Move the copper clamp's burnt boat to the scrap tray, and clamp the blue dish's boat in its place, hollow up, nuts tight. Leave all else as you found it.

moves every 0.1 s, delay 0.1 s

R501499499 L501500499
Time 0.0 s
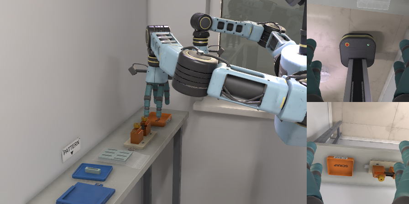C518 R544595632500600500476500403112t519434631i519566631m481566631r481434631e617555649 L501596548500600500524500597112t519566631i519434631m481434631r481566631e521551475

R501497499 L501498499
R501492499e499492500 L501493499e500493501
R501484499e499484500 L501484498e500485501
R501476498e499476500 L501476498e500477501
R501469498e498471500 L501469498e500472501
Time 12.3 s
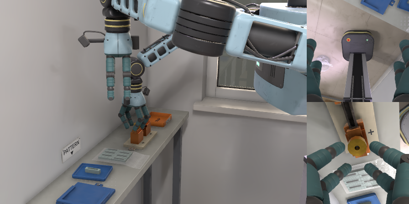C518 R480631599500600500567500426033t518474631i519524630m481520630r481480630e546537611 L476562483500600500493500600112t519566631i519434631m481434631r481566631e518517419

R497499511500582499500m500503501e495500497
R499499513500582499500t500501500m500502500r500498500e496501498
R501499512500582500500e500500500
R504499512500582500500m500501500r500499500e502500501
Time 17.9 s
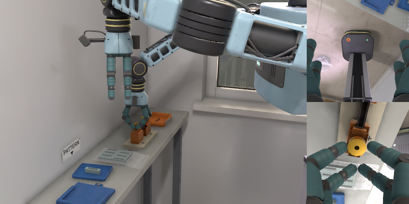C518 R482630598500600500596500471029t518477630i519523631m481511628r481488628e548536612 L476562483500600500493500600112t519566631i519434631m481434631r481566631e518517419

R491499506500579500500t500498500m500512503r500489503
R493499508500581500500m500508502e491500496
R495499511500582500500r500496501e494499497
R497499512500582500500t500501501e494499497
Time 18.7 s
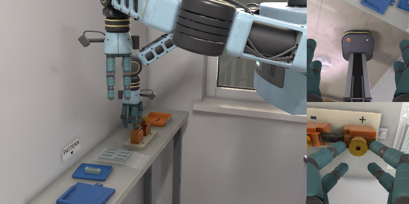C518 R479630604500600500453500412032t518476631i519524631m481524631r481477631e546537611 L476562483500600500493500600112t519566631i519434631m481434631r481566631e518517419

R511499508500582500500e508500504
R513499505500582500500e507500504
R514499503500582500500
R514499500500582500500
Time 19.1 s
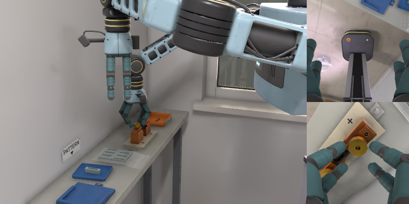C518 R483630607500600500400500493032t518476631i519524631m481524631r481476631e549536613 L476562483500600500493500600112t519566631i519434631m481434631r481566631e518517419

R514499497500581500500
R514499495500581500500
R512499492500582500500
R510499490500582500500
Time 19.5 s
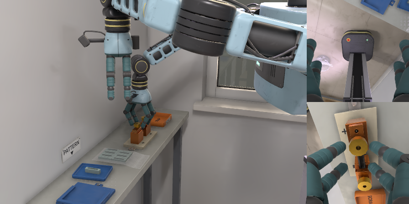C518 R487630605500600500432500573032t518476631i519524631m481524631r481476631e553537614 L476562483500600500493500600112t519566631i519434631m481434631r481566631e518517419

R508499488500582500500e501499501
R505499486500582500500e498497500
R502498486500582500500
R499499486500582500500t500506499i500495500m500495500r500505500
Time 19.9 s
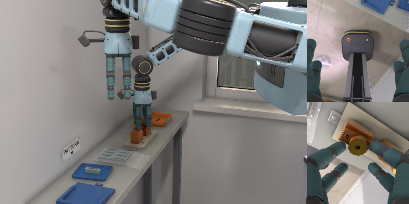C518 R488630601500600500514500599031t518476631i519524631m481524631r481476631e553536614 L476562483500600500493500600112t519566631i519434631m481434631r481566631e518517419

R497499487500582500500i500490500m500491500r500510500
R495499488500578500500t500505500i500496500m500496500r500504500
R495499492500557500500t500504500i500496500m500496500r500504500
R497499495500533500500t500503499i500494498m500495499r500504499
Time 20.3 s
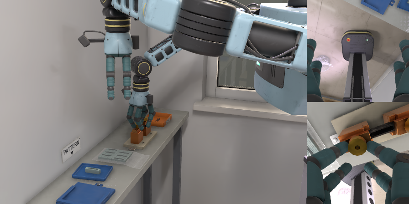C518 R487630598500600500576500565022t518481631i519519631m481518631r481482631e551536614 L476562483500600500493500600112t519566631i519434631m481434631r481566631e518517419

Rt500511496i500481493m500483494r500517494
R501499499t500518492i500471486m500474487r500526487
Rt500519491i500468483m500475486r500525486
Rt500521491i500467483r500519489
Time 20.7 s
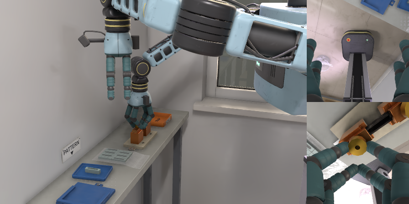C518 R486630598500600500583500555018t518483630i519517631m481505627r481495627e551537613 L476562483500600500493500600112t519566631i519434631m481434631r481566631e518517419

R503498500500487500500
R506498503500463500500
R507498507500440501500e505497503
R507498510500426501500
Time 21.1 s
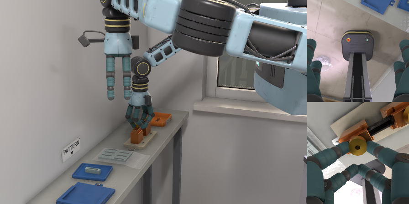C518 R487630599500600500564500577018t518483630i519517631m481505627r481495627e552537614 L476562483500600500493500600112t519566631i519434631m481434631r481566631e518517419

R505498511500420501500
R503498512500419500500
R500498512500418500500
R497498511500418500500
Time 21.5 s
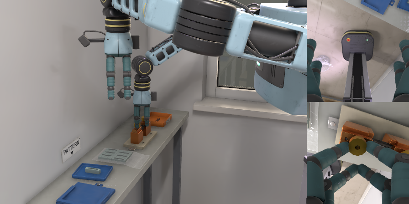C518 R488630604500600500471500596018t518483630i519517631m481505627r481495627e554536614 L476562483500600500493500600112t519566631i519434631m481434631r481566631e518517419

R494498510500418500500
R492498508500418500500e491498497
R490498506500418500500e488498495
R489498503500418500500e485498494
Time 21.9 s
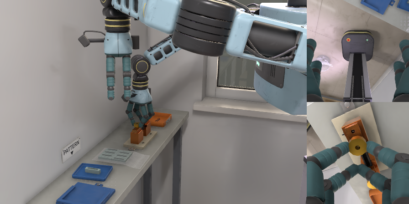C518 R486630606500600500412501548018t518483630i519517631m481505627r481495627e552536614 L476562483500600500493500600112t519566631i519434631m481434631r481566631e518517419

R488498500500418501500
R488498497500418500500
R489498495500418500500
R491498492500418500500
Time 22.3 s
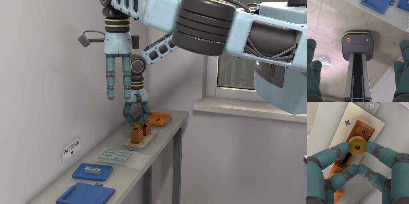C518 R481630606500600500413500451018t518483630i519517631m481505627r481495627e548536612 L476562483500600500493500600112t519566631i519434631m481434631r481566631e518517419

R492498489500418500500e487500494
R495498488500418500500e490499495
R497498486500418500500e492499496
R500498486500418500500e494500497
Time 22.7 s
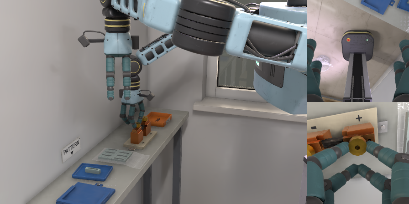C518 R479630603500600500473500404018t518483630i519517631m481505627r481495627e545536611 L476562483500600500493500600112t519566631i519434631m481434631r481566631e518517419

R503498486500418500500e496500498
R506498487500418500500
R509498488500418500500
R511498490500418500500
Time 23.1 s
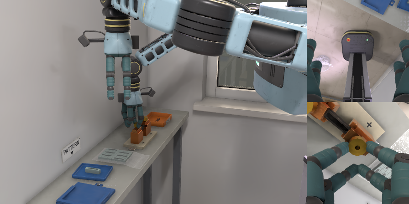C518 R480630599500600500567500425018t518483630i519517631m481505627r481495627e545536611 L476562483500600500493500600112t519566631i519434631m481434631r481566631e518517419

R513498492500418500500t500511496i500482493m500490495r500510495
R514498495500418500500t500501500i500501500m500500501r500500499
R510498497500445500500t500498500i500502500m500502500r500498500
R503498499500492500500t500496500i500504500m500504500r500496500e499498500
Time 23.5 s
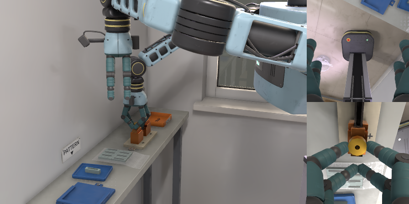C518 R483630598500600500599500490021t518481631i519519631m481507628r481493627e549537612 L476562483500600500493500600112t519566631i519434631m481434631r481566631e518517419

R495499500500538500500t500494500i500506500m500510501r500490502
R490499502500566500500t500493500m500513503r500488503
R489499505500577500500t500497500i500503500m500512503r500488503
R491499508500581500500t500501500m500508502r500491502e489499495
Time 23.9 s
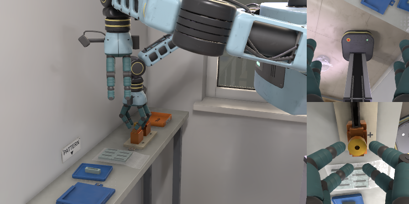C518 R480630599500600500575500434033t518474631i519524631m481520630r481481630e547537611 L476562483500600500493500600112t519566631i519434631m481434631r481566631e518517419

R494499510501582500500m500505501
R496499511501582500500m500503501
R499499512501582500500
R502499512500582500500
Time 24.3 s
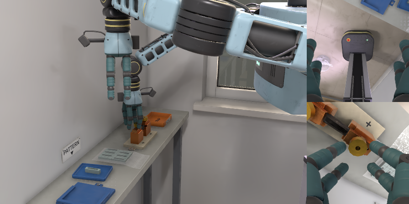C518 R479630602500600500506500400031t518476631i519524631m481523631r481477631e545537611 L476562483500600500493500600112t519566631i519434631m481434631r481566631e518517419

R505499512500582500500m500501500e504499502
R507499511500582500500r500499500e504498502
R509498509500581500500e506498503
R511499507500581500500e508499504
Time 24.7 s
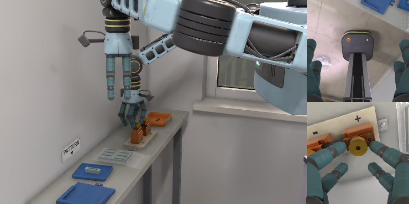C518 R480630606501600500426500433031t518476631i519524631m481524631r481476631e547536612 L476562483500600500493500600112t519566631i519434631m481434631r481566631e518517419

R513499504500581500500e511498505
R514499502500582500500
R515499499500582500500
R514499496500582500500
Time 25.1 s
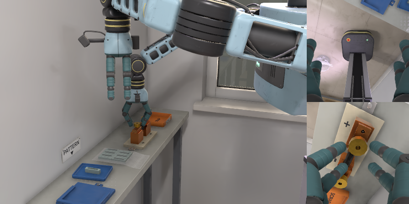C518 R484630607500600499401500515031t518476631i519524631m481524631r481476631e551536613 L476562483500600500493500600112t519566631i519434631m481434631r481566631e518517419

R513499493500582500500
R511499490500582500500
R509499488500582500500
R507499487500582500500e500498501
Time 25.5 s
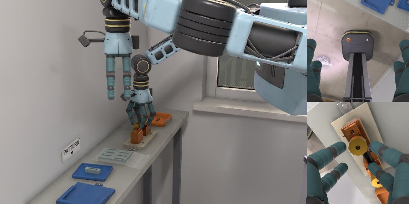C518 R488630604500600500450500586031t518476631i519524631m481524631r481476631e554537614 L476562483500600500493500600112t519566631i519434631m481434631r481566631e518517419

R504499487500582500500e497497499
R501498486500582500500
R498499486500582500500t500505500i500494499m500495500r500510500
R495499487500582500500
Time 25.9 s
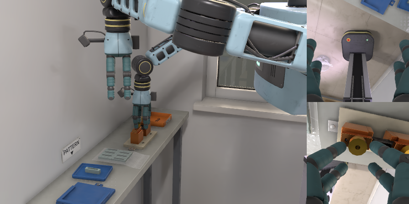C518 R488630600500600500536500593029t518477631i519523631m481523631r481478631e553536614 L476562483500600500493500600112t519566631i519434631m481434631r481566631e518517419

R494499490500569500500t500505500i500494500m500495500r500504500
R496499494500545500500t500502500i500495500m500495500r500503500
Rt500499500i500501500m500495500
Rt500504499i500493498m500494498r500506498
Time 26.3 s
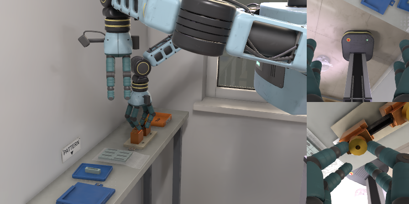C518 R486630598500600500583500556023t518480631i519519631m481516631r481485631e551536614 L476562483500600500493500600112t519566631i519434631m481434631r481566631e518517419

Rt500513496i500481493m500484493r500517493
Rt500520492i500471486m500475487r500526486
R502499500500496500500t500520490i500470483m500477486r500524486
R504498502500475500500t501522490i500468483m500481489r500519489
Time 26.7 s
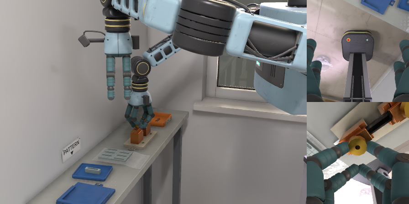C518 R486630598500600500583500556018t518483630i519517631m481506627r481496626e551536613 L476562483500600500493500600112t519566631i519434631m481434631r481566631e518517419

R507498505500451500500t501521491
R508498508500432500500e506498503
R507498511500423501500e504499502
R504498512500419501500e502499501
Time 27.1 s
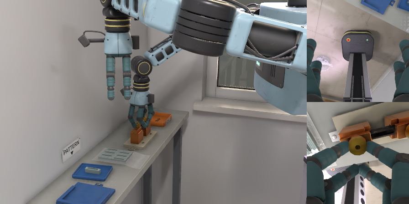C518 R488630600500600500536500593017t519483630i519517631m481506627r481496627e553536614 L476562483500600500493500600112t519566631i519434631m481434631r481566631e518517419

R501498512500418500500e500499500
R498498512500418500500e497499499
R495498511500418500500
R493498509500418501500
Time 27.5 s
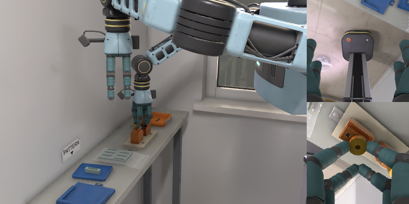C518 R487630605500600500441501581017t519483630i519517631m481506627r481496627e553536614 L476562483500600500493500600112t519566631i519434631m481434631r481566631e518517419

R491498507500418501500
R489498504500418500500
R488498502500418500500
R488498499500418500500e485499494
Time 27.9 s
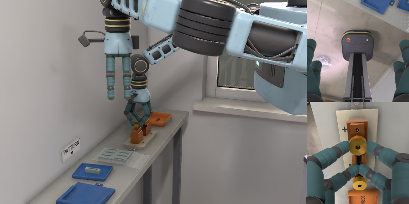C518 R484630607501600500400501505017t519483630i519517631m481506627r481496627e551537613 L476562483500600500493500600112t519566631i519434631m481434631r481566631e518517419

R489498495500418500500e484499493
R490498493500418500500e485498493
R491498490500418500500
R493498488500418500500
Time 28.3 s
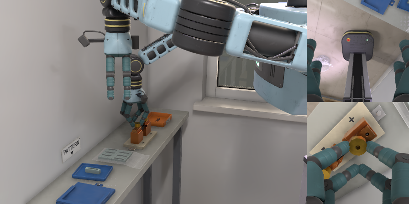C518 R480630606501600500426500433017t519483630i519517631m481506627r481496627e547536612 L476562483500600500493500600112t519566631i519434631m481434631r481566631e518517419

R496498486500418500500
R499498486500418500500t499521491i501468483
R502498485500418500500i501468483e496499498
R505498486500418500500i501468483e500498500
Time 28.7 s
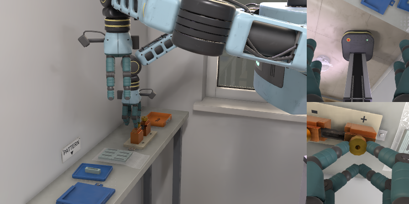C518 R479630602500600500506500400017t518483630i519517631m481506627r481496627e545537611 L476562483500600500493500600112t519566631i519434631m481434631r481566631e518517419

R508498487500418500500i502468483e502497501
R510498489500418500500i502468483e504499502
R512498491500418500500t500516493i501475488m500485492r500514492e506499503
R513498493500418500500t500506498i500491497m500495498r500505498e506499503
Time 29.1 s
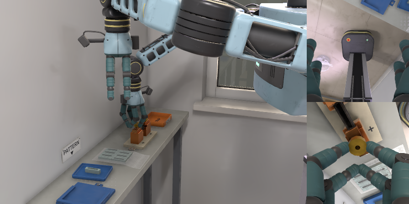C518 R481630598500600500582500442018t518483630i519517631m481506627r481496627e546536611 L476562483500600500493500600112t519566631i519434631m481434631r481566631e518517419

R513498496500426500500t500499500i500501500m500501500r500499500
R507498498500468500500t500497500i500503500m500503500r500497500
R499498500500516500500t500495500i500505500m500505500r500495500
R492499501500555500500t500494500i500507500m500511502r500487502
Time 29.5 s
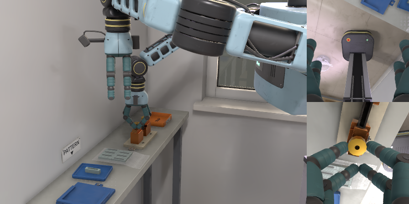C518 R483629598500600500599500488025t518479631i519520631m481510627r481493627e548536612 L476562483500600500493500600112t519566631i519434631m481434631r481566631e518517419

R490499504500573500500t500495500i500504500m500512503r500486503
R490499506500580500500t500499500m500510503r500488503e489500495
R492499509500581500500m500507502r500492502e490499495
R495499510500582500500
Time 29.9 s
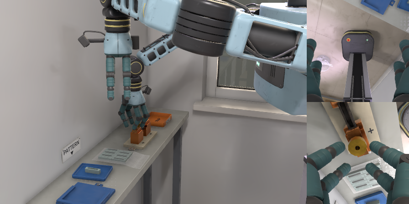C518 R480630599500600500559500419032t518475631i519524631m481521631r481479630e546536611 L476562483500600500493500600112t519566631i519434631m481434631r481566631e518517419

R498499511500582500500
R500499512500582500500
R503499512500582500500
R506499512500582500500r500499500e502499502
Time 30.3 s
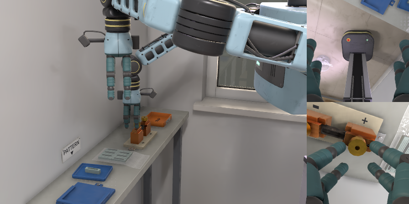C518 R479630604500600500463500407032t518476631i519524631m481523631r481477631e546537611 L476562483500600500493500600112t519566631i519434631m481434631r481566631e518517419

R509499510500582500500
R511498508500582500500
R512498505500582500500
R514499503500582500500
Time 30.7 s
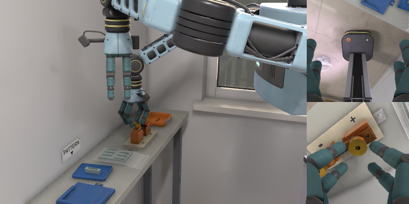C518 R482629606500600500408500461032t518476631i519524631m481523631r481476631e549536612 L476562483500600500493500600112t519566631i519434631m481434631r481566631e518517419

R514499500500581500500
R514499498500581500500e507499504
R513499495500582500500e507498503
R512499492500582500500e504499502
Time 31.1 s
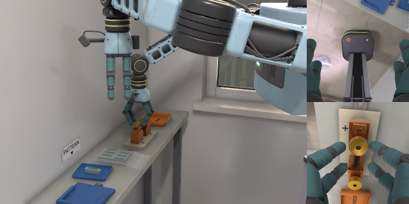C518 R486629606500600500412500547032t518476631i519524631m481523631r481476631e552536614 L476562483500600500493500600112t519566631i519434631m481434631r481566631e518517419

R510499489500582500500e504499502
R508499488500582500500
R505499487500582500500
R503499486500582500500
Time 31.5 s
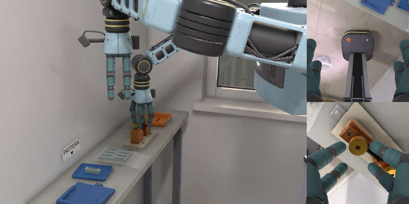C518 R488630603500600500481500598032t518476631i519524631m481523631r481476631e554536615 L476562483500600500493500600112t519566631i519434631m481434631r481566631e518517419

R499499486500582500500t500505500i500495500m500495500r500505500
R497499486500582500500t500510500r500510500
R495499489500578500500t500504500i500495500m500495500r500504500e488499496
R496499492500557500500t500499500i500495500m500495500r500504500
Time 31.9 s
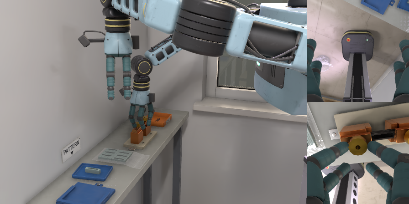C518 R487630599500600500571500570023t518481631i519520631m481519631r481482631e552536614 L476562483500600500493500600112t519566631i519434631m481434631r481566631e518517419

R497499496500533500500t500501500i500499500m500498500r500501500
Rt500510497i500488496m500489496r500512496
Rt500518494i500477490m500479490r500522490
Rt501522490i500469483m500472484r500528484
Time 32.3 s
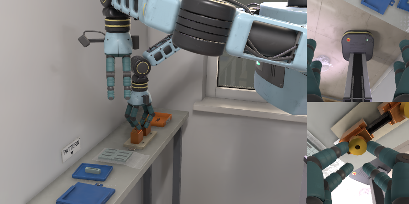C518 R486630598500600500583500555018t518483631i519518631m481506627r481495627e551536613 L476562483500600500493500600112t519566631i519434631m481434631r481566631e518517419

Ri500470484m500480489r500520489
R503498501500487500500t500521490i500468483r500518489
R506498504500463501500m500482490r500518490
R508498507500441501500
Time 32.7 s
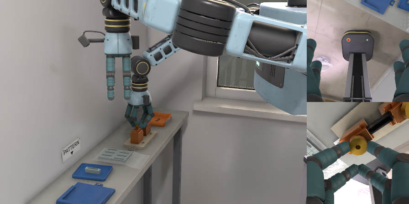C518 R487630599500600500571500571017t518484630i519517631m481506627r481495626e551536614 L476562483500600500493500600112t519566631i519434631m481434631r481566631e518517419

R508498510500427501500
R506498512500421500500
R503498513500419500500
R500498512500418500500e498499500
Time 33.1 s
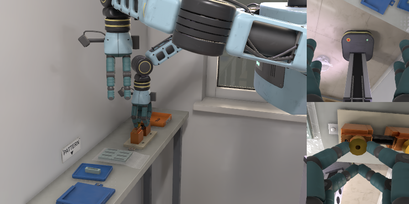C518 R488630602500600499493501600017t518484630i519517631m481506627r481495627e554536614 L476562483500600500493500600112t519566631i519434631m481434631r481566631e518517419

R497498512500419501500e496498499
R494498510500419501500e491499497
R492498508500419501500e490498497
R490498506500418500500
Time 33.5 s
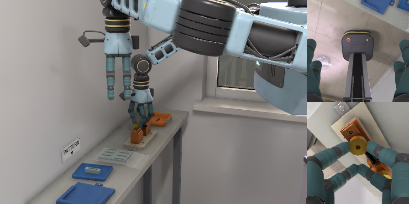C518 R487630606500600499426501567017t518484630i519517631m481506627r481495627e553536614 L476562483500600500493500600112t519566631i519434631m481434631r481566631e518517419

R489498504500418500500
R488498501500418500500
R488498498500419501500
R489498495500419501500
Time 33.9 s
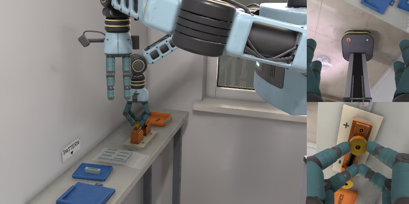C518 R482630607501600500404500473017t518484630i519517631m481506627r481495627e549536613 L476562483500600500493500600112t519566631i519434631m481434631r481566631e518517419

R490498492500419501500e486500494
R492499489500418500500
R494499488500418500500
R497499487500418500500
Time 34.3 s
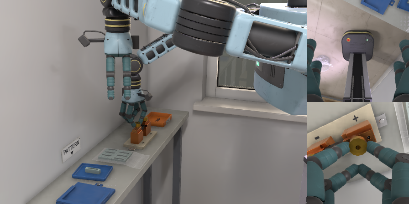C518 R479630605501600500450500413017t518484630i519517631m481506627r481495627e546536611 L476562483500600500493500600112t519566631i519434631m481434631r481566631e518517419

R500499486500419500500
R502498486500419501500e497499499
R505499486500419501500e500498500
R508499488500419500500e500498500
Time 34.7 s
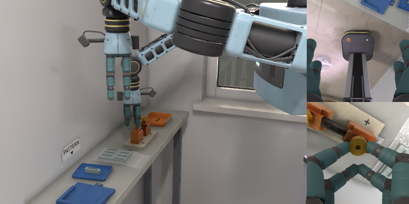C518 R479630600500600500536500407017t518484630i519517631m481506627r481495627e545536611 L476562483500600500493500600112t519566631i519434631m481434631r481566631e518517419

R511499489500419500500e504499502
R512499492500419500500t500511496i500483493m500490495r500510495e506499503
R514499494500419500500t500501500i500501500m500499500r500499500e509500504
R513498497500430500500t500498500i500502500m500502500r500498500e509500504
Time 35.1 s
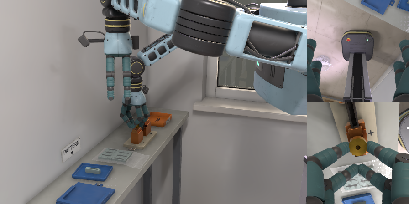C518 R482630598500600500595500469019t518483631i519518631m481506627r481494627e547536612 L476562483500600500493500600112t519566631i519434631m481434631r481566631e518517419

R510498498500451500500t500496500i500504500m500504500r500496500e504501502
R504499501500483500500t500493500i500507500m500511502r500489502e500501500
R499500505500516500500t500492500i500505500m500513503r500486503e498500499
R497502509500536500500t500496500m500512503r500487503e496501498
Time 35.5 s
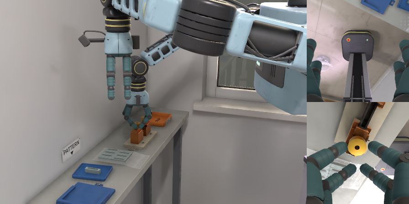C518 R484629598500600500600500503032t518475631i519524631m481515629r481485629e549536613 L476562483500600500493500600112t519566631i519434631m481434631r481566631e518517419

R498504512500539500500m500509502r500491502e495500498
R500506510500530500500t501503500i500498500m500504501r500497501e497502498
R502508506r500499500e495502498
R502508502501508500500
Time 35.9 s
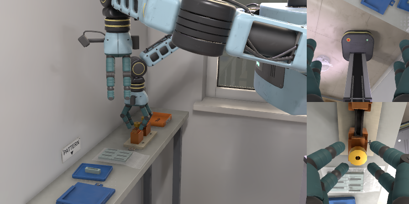C518 R483632601500600500594500467031t519476631i519523631m481523631r481478631e548537612 L476562483500600500493500600112t519566631i519434631m481434631r481566631e518517419

R502508500t500501500r500499500
R501506500t500504500i500495500m500496500r500504500
R501505500t500504500
Rt500504500i500495500m500496500
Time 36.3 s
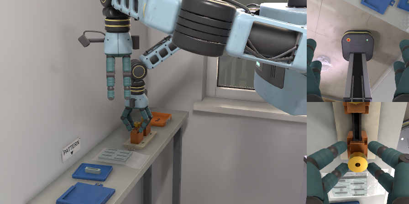C518 R483634602500600501594500465023t519480631i519519631m481520631r481480631e547537612 L476562483500600500493500600112t519566631i519434631m481434631r481566631e518517419

Rt500504500i500495500m500496500r500504500
Rt500504500i500496500m500496500
Rt500504500m500496500r500504500
Rt500503499i500494498m500495499r500505499
